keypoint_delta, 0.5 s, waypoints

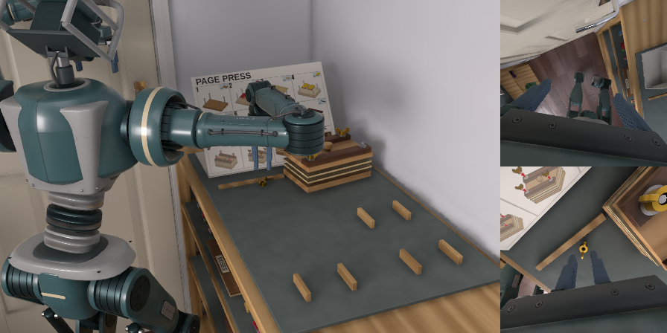R 9 636 1348, 0 100 0, 99 0 -14, 25. L -473 398 1566, 0 100 0, 96 0 -28, 110. Base. Camera 708, -2 43 90, 100 4 0

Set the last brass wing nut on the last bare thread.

R501550500498499499498499499 B500500500
